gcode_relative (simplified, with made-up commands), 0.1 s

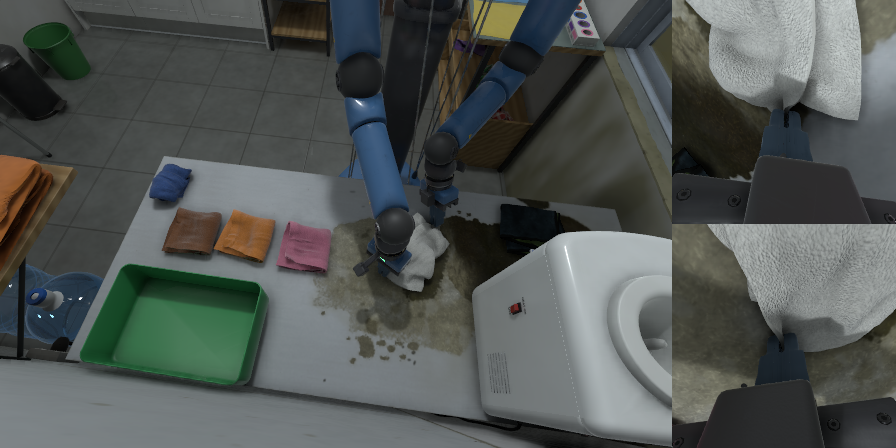R 541 -15 766, 6 8 -100, 55 83 10, 3. L 377 117 777, 34 24 -91, -73 -55 -42, 2. Base. Camera 824 -121 1540, -45 -5 -89, -15 99 2

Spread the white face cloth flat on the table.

T1 G91 G1 X0.0 Y0.0 Z0.0 A0.0 B0.0 C0.0 S0.4
T2 G91 G1 X0.4 Y0.1 Z-0.3 A0.0 B0.0 C0.0 S0.2
